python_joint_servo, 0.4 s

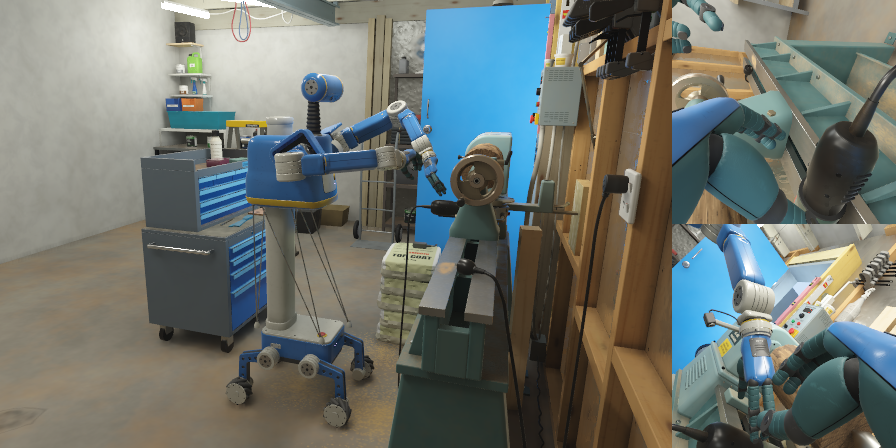R joints 37 88 -30 109 -17 40 108, 532 -194 1137, 26 65 -72, 26 67 70, 30, tips 15 24 125, 21 69 125, 4 70 125. L joints 115 45 -109 99 84 -18 -10, 625 -58 1053, 60 1 -80, -1 100 0, 95, tips 15 8 124, 21 -102 125, 4 -102 125. Torso joints 586. Base. Camera 837 -1998 1373, -31 92 -24, 95 32 1
right.servo_j([0.644, 1.530, -0.520, 1.905, -0.293, 0.691, 1.886])
right.gripper.move(0.030)
right.move_thumb(0.015, 0.024, 0.125)
right.move_index(0.021, 0.069, 0.125)
right.move_middle(0.004, 0.070, 0.125)
left.servo_j([2.006, 0.788, -1.897, 1.735, 1.466, -0.316, -0.178])
left.gripper.move(0.095)
left.move_thumb(0.015, 0.008, 0.124)
left.move_index(0.021, -0.102, 0.125)
left.move_middle(0.004, -0.102, 0.125)
torso.move(0.586)
base.move(0.000, 0.000, 0.000)

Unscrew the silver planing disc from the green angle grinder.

right.servo_j([0.643, 1.530, -0.520, 1.907, -0.292, 0.690, 1.885])
right.move_index(0.021, 0.070, 0.125)
left.servo_j([1.881, 0.689, -1.912, 1.580, 1.439, -0.245, -0.238])
left.move_thumb(0.015, 0.009, 0.125)
left.move_index(0.022, -0.103, 0.126)
